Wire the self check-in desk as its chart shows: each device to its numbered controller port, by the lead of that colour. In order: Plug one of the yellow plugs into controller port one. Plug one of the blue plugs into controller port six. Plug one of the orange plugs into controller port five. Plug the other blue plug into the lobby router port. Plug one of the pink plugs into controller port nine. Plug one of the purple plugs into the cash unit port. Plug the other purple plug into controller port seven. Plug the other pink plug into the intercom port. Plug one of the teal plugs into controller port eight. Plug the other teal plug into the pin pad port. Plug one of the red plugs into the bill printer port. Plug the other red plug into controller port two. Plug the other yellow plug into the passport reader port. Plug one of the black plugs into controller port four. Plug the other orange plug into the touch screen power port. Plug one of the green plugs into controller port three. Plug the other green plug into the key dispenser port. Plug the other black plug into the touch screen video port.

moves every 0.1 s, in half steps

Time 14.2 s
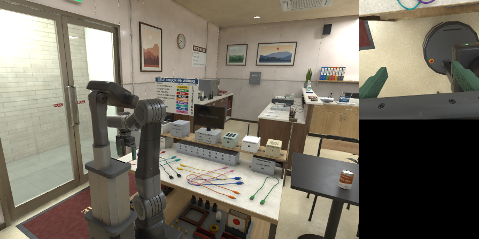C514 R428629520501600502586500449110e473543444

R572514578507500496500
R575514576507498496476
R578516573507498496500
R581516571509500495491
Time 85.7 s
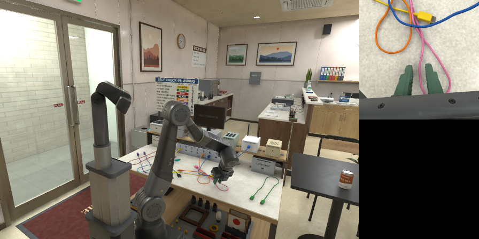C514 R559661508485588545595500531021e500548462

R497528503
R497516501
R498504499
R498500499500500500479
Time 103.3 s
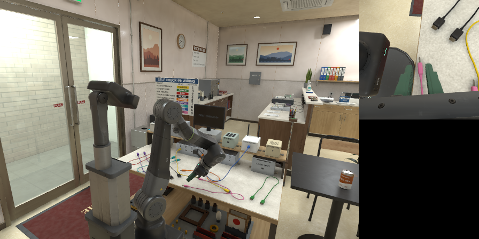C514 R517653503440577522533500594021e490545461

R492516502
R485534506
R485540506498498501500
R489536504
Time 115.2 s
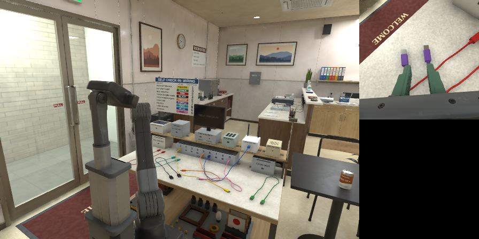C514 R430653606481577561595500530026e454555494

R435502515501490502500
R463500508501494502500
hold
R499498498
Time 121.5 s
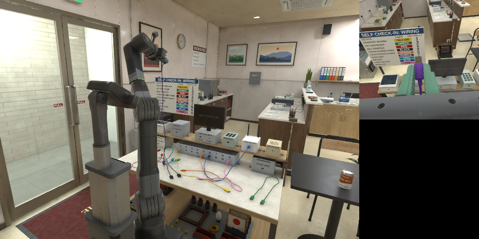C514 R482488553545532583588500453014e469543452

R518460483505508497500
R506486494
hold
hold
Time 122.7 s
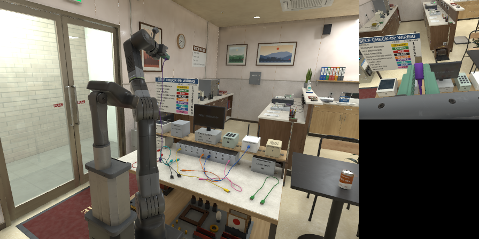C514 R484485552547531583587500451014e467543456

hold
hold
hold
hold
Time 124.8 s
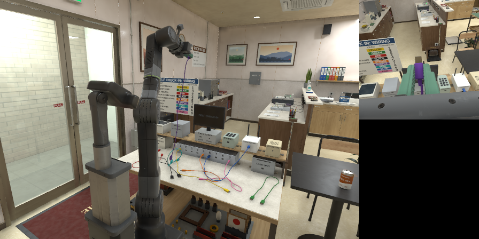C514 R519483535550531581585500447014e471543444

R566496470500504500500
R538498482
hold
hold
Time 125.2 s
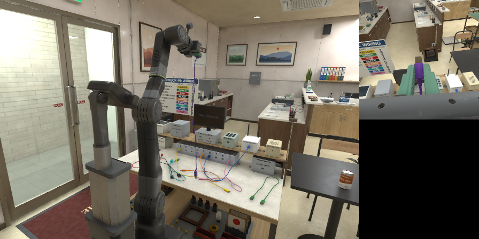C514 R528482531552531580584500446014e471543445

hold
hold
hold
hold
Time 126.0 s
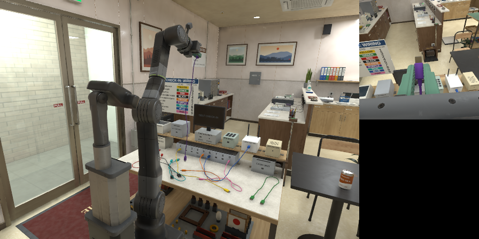C514 R527482531552531580584500445014e471543446

hold
hold
hold
hold
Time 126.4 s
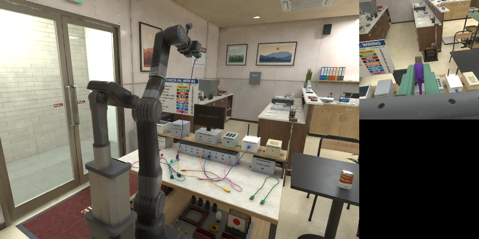C514 R527482531552531580584500445014e471543446

hold
hold
hold
hold
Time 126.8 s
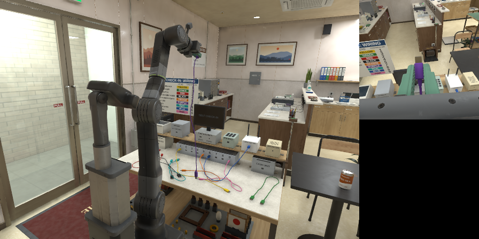C514 R527482531552531580584500445014e471543446

hold
hold
hold
hold
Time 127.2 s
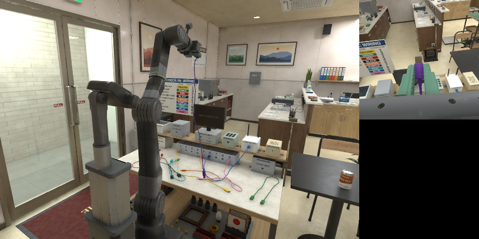C514 R527482531552531580584500445014e471543446

hold
hold
hold
hold
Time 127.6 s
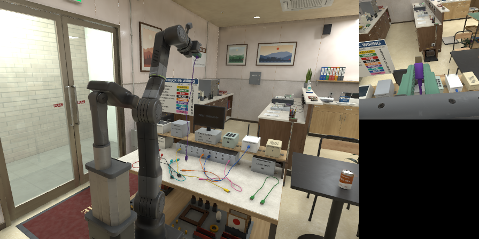C514 R527482531552531580584500445014e471543446

hold
hold
hold
hold
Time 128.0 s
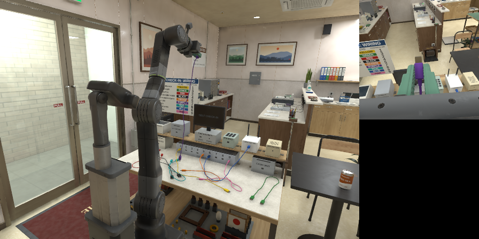C514 R527482531552531580584500445014e471543446

hold
hold
hold
hold
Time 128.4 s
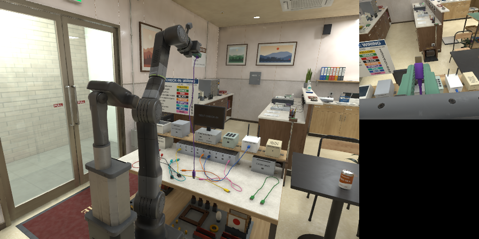C514 R527482531552531580584500445014e471543446

hold
hold
hold
hold
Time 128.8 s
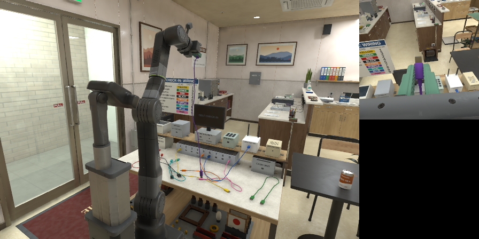C514 R527482531552531580584500445014e471543446

hold
hold
hold
hold
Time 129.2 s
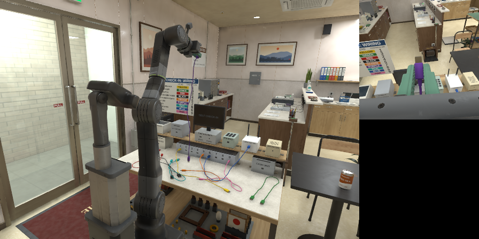C514 R527482531552531580584500445014e471543446

hold
hold
hold
hold
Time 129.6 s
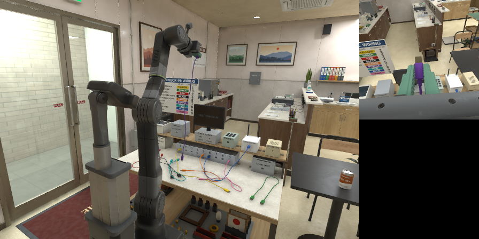C514 R527482531552531580584500445014e471543446

hold
hold
hold
hold
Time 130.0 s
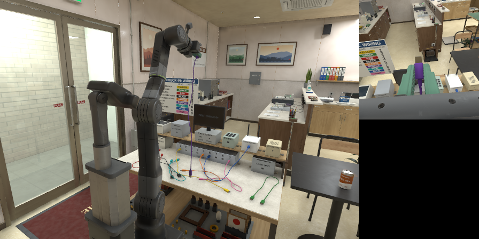C514 R527482531552531580584500445014e471543446

E510500
E535500
E568500
E599500
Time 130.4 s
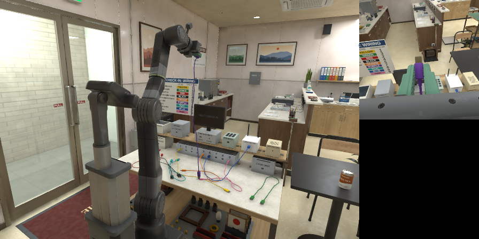C514 R527482531552531580584500445014e471543446

E617500
E618500
E601500
E568500
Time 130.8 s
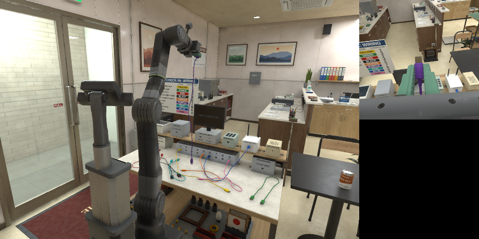C514 R527482531552531580584500445014e471543446

hold
hold
hold
hold
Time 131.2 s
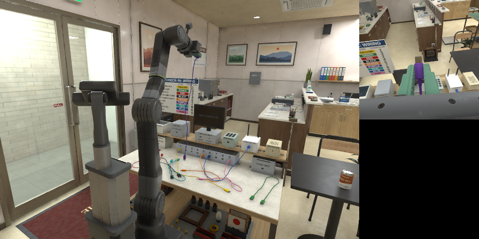C514 R527482531552531580584500445014e471543446

hold
hold
hold
hold
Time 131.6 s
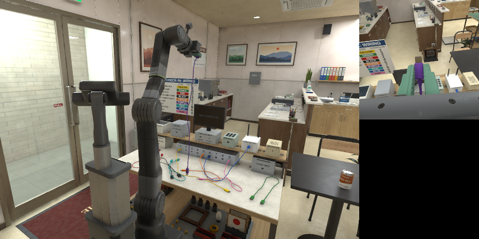C514 R527482531552531580584500445014e471543446

hold
hold
hold
hold
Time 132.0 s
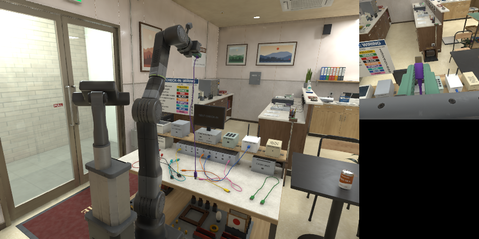C514 R527482531552531580584500445014e471543446

hold
hold
hold
hold
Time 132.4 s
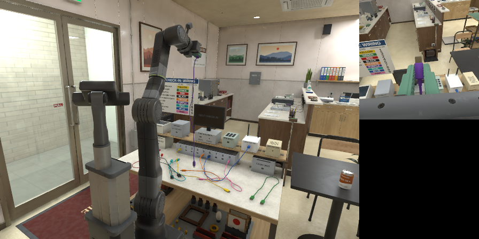C514 R527482531552531580584500445014e471543446

hold
hold
hold
hold
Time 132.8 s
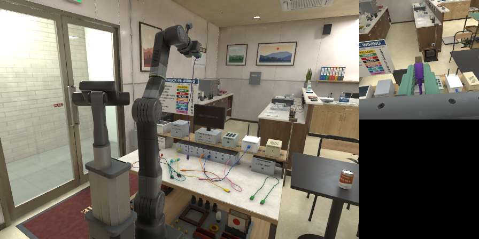C514 R527482531552531580584500445014e471543446

hold
hold
hold
hold
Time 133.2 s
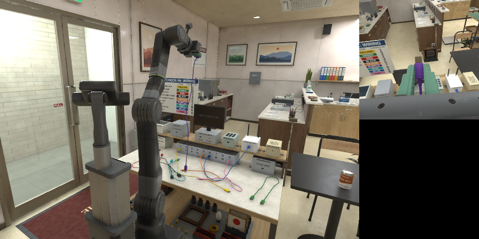C514 R527482531552531580584500445014e471543446

hold
hold
hold
hold
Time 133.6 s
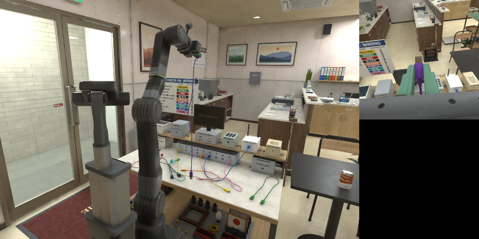C514 R527482531552531580584500445014e471543446

hold
hold
hold
hold
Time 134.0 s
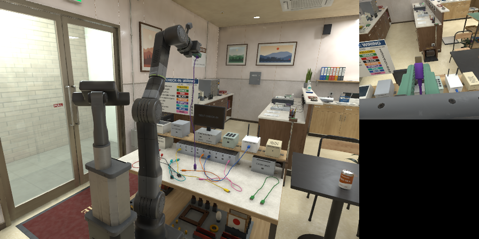C514 R527482531552531580584500445014e471543446

hold
hold
hold
hold
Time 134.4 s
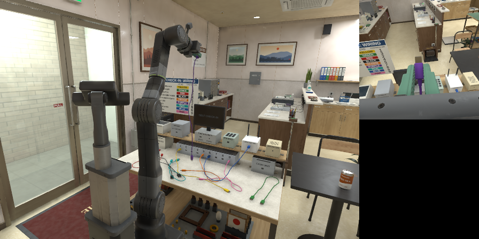C514 R527482531552531580584500445014e471543446

hold
hold
hold
hold
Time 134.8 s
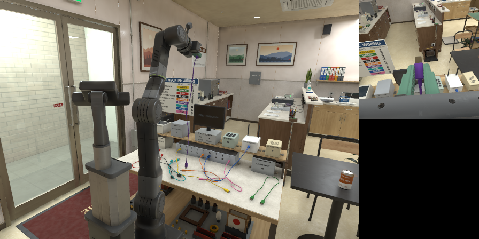C514 R527482531552531580584500445014e471543446

hold
hold
hold
hold
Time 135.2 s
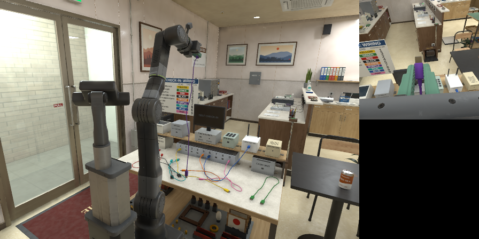C514 R527482531552531580584500445014e471543446

hold
E496500
E477500
E446500
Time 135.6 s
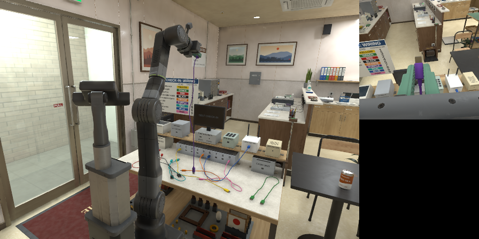C514 R527482531552531580584500445014e471543446

E413500
E388500
E380500
E390500
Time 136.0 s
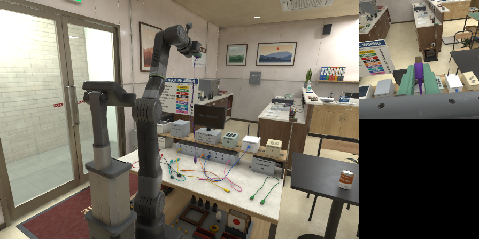C514 R527482531552531580584500445014e471543446

E418500
hold
hold
hold
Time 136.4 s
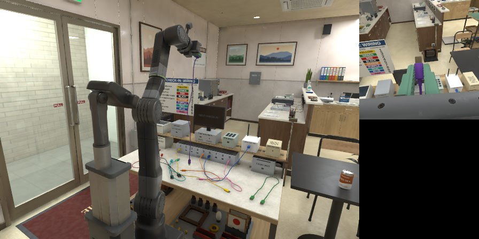C514 R527482531552531580584500445014e471543446

hold
hold
hold
hold
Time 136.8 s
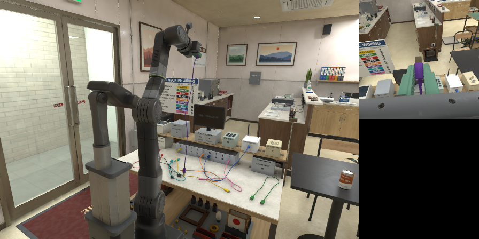C514 R527482531552531580584500445014e471543446

R531514475498510501500
R561528450498518501500
R576544439498522501500
R577560445495522503500
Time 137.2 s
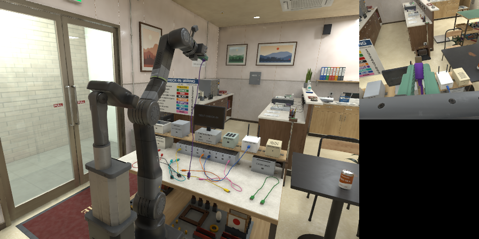C514 R538488523560532574578500437014e468543439

R572576457492518507500
R567586468492516507500
R560594476491514508500
R554600485490510511500
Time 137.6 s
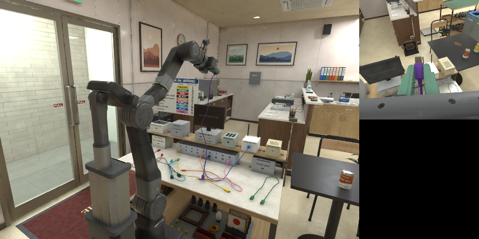C514 R553506516566539565570500429014e461544434

R548604490490508511500
R547604493490506511500
R545602494490506511500
R545602494490506511500
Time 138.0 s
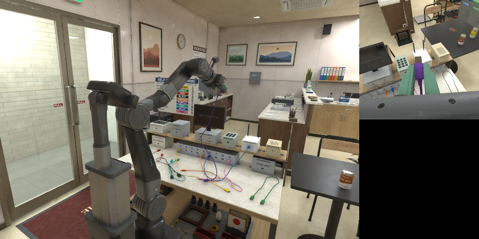C514 R563528514565548558566500425014e459544434

R545604494490506511500
R545604494491508512500
R545604494491508512500
R543602494490506511500
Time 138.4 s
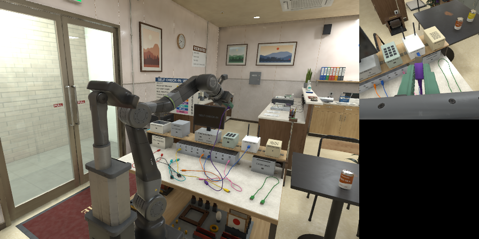C514 R573551513564557552563501422014e460544437

R544602493490506511500
R545602494491506512500
R545602494491506512500
R544600495490506511500
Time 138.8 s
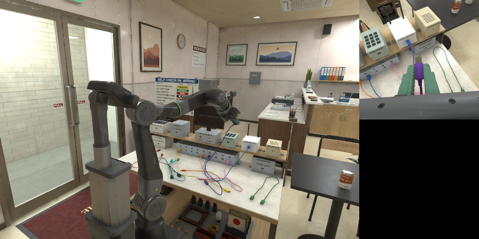C514 R583574512560566545559501419014e466543443

R545600497492504510500
R547600500492500510500
R550598503493496509500
R551594507495494508500
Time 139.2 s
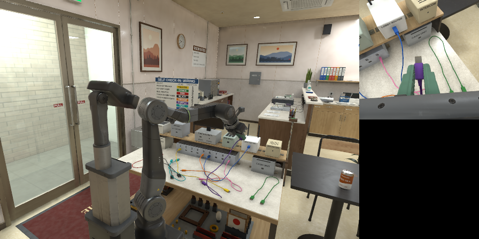C514 R594595512555573540559500419014e477543451

R553592511497490506500
R556590516498486504500
R559588521497482502500
R561586525498478501500
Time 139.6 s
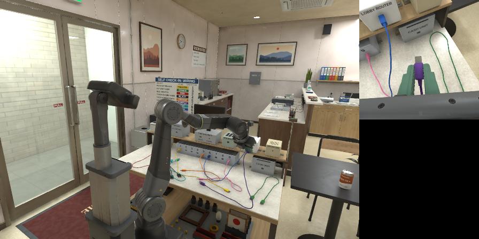C514 R606615515548576544567500426014e494546460

R559584526500476500500
R561582525500474500500
R560580527500474500500
R559580530500476500500
